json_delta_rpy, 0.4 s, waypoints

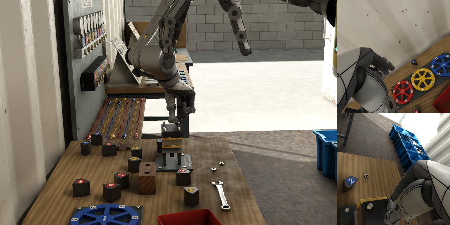R 527 -251 976, 0 0 -100, -62 -78 0, 0, tips 18 40 123, 19 62 125, 7 47 78, -11 44 70. L 499 343 1265, 0 0 -100, -100 0 0, 104, tips 9 10 133, 25 -112 135, 6 -113 135, -11 -113 131. Base. Camera 570 1071 1349, -1 -97 -25, -100 2 -2

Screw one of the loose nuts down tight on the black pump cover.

{"right": {"position": {"x": 1.0, "y": -0.3, "z": -2.8}, "rotation": {"roll": 0.1, "pitch": -0.2, "yaw": -46.8}, "thumb": {"thumb_x": 3.0, "thumb_y": 24.0, "thumb_z": -12.1}, "index": {"index_x": 5.1, "index_y": -22.5, "index_z": -14.5}, "middle": {"middle_x": 0.1, "middle_y": 0.1, "middle_z": -5.6}, "ring": {"ring_x": 0.0, "ring_y": -0.2, "ring_z": -4.1}}, "left": {"position": {"x": 0.1, "y": -0.3, "z": 0.1}, "rotation": {"roll": 0.1, "pitch": 0.0, "yaw": 0.0}}, "base": {"forward": -0.1, "left": 0.0, "turn_left": 0.0}}
